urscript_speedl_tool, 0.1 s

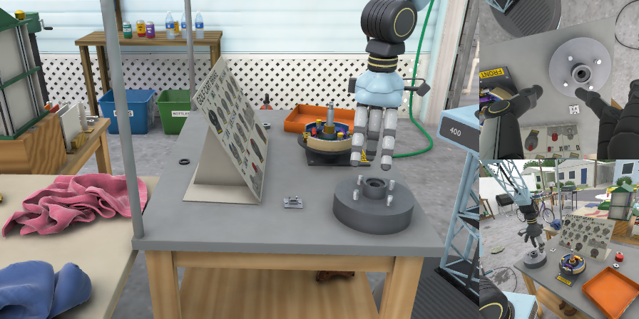R 300 407 903, 0 100 1, -29 1 -96, 61, tips 0 -43 176, 30 124 157, 0 41 178, -30 125 157. Base. Camera 555, 0 44 90, 100 1 0

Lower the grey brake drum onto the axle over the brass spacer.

speedl(in_tool([0.058, 0.139, 0.064, 0.01, 0.02, 0.25]), a=5)
rq_move(152)
set_thumb([0.000, 0.000, 0.000])
set_index([0.000, 0.000, 0.000])
set_middle([0.000, 0.000, 0.000])
set_ring([0.000, 0.000, 0.000])
set_base([0.000, 0.000, 0.00])
